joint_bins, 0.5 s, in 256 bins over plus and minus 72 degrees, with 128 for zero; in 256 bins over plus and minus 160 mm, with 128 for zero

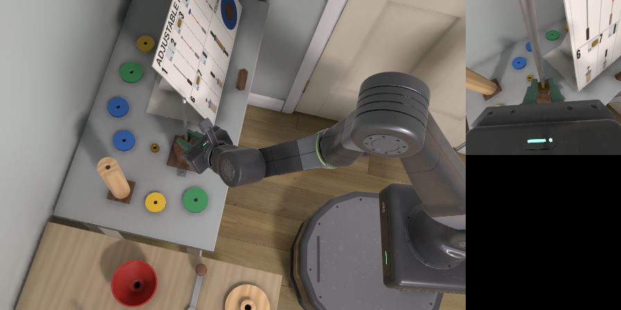R joints 12 54 95 -123 27 -34, 695 -186 114, 58 -51 -64, -66 -75 0, 22. Torso joints 413. Camera 634 228 1132, -5 -35 -94, -99 -7 8

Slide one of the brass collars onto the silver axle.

128 130 128 126 129 131 107 128
